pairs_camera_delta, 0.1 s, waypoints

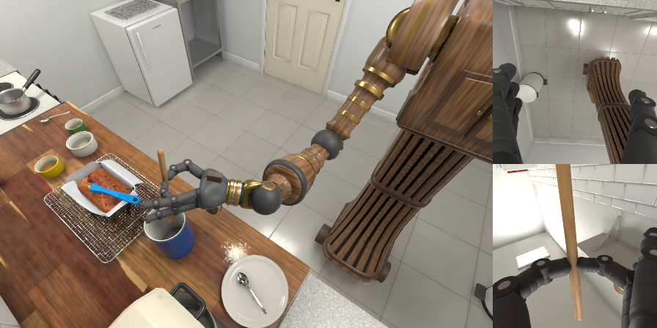R -186 36 560, -98 -17 -4, -11 77 -63, 4, tips 0 -13 128, 23 85 143, 0 9 130, -23 79 145. L 703 246 349, 2 63 78, -80 -46 39, 126, tips 0 76 145, 23 -74 147, 0 -74 147, -23 -74 147. Camera 835, -2 -63 -78

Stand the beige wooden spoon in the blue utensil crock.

R: position x=-1 y=+21 z=+26 rotation rx=-0.6 ry=+0.2 rz=+0.1 grip=-4 thumb thumb_x=+0 thumb_y=+14 thumb_z=-10 index index_x=+0 index_y=+4 index_z=-3 middle middle_x=+0 middle_y=-24 middle_z=-19 ring ring_x=+0 ring_y=+0 ring_z=+0 | L: position x=+0 y=+0 z=+0
